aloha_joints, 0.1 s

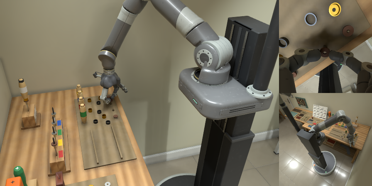R joints 62 54 15 103 -36 31 100, 399 -410 888, 0 -1 -100, -72 -69 1, 15, tips 0 -21 158, 30 114 165, 0 17 160, -30 117 164. Torso joints 916. Base. Camera 631 819 1721, -26 -80 -54, -95 31 1
[1.087, 0.940, 0.258, 1.795, -0.626, 0.540, 1.750, 0.10, 0.000, -0.021, 0.158, 0.030, 0.114, 0.165, 0.000, 0.017, 0.160, -0.030, 0.117, 0.164, 0.916, 0.000, 0.000, 0.000]

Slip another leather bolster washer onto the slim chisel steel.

[1.081, 0.893, 0.280, 1.820, -0.628, 0.574, 1.762, 0.00, 0.000, -0.019, 0.157, 0.030, 0.111, 0.167, 0.000, 0.013, 0.158, -0.030, 0.117, 0.164, 0.916, 0.000, 0.000, -0.001]
